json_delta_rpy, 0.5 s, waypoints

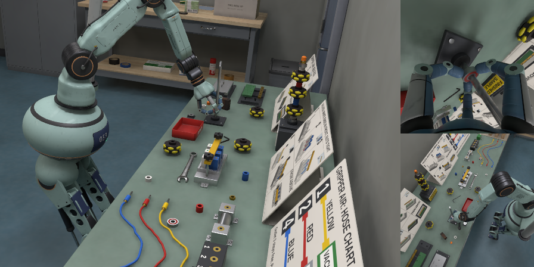R 481 268 42, 58 -3 -82, 81 -3 58, 24, tips 0 -16 126, 20 13 133, -17 11 132. Base. Camera 741 -1495 755, -16 89 -42, 97 21 8

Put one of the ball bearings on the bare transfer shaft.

{"arm": {"position": {"x": 0.0, "y": 0.0, "z": -12.0}, "rotation": {"roll": 0.0, "pitch": -0.2, "yaw": 0.0}, "grip": 0.06, "thumb": {"thumb_x": 0.0, "thumb_y": 2.2, "thumb_z": 0.0}, "index": {"index_x": -10.8, "index_y": -7.0, "index_z": -5.9}, "middle": {"middle_x": 9.3, "middle_y": -3.4, "middle_z": -5.0}}, "base": {"forward": -0.1, "left": -0.1, "turn_left": 0.0}}
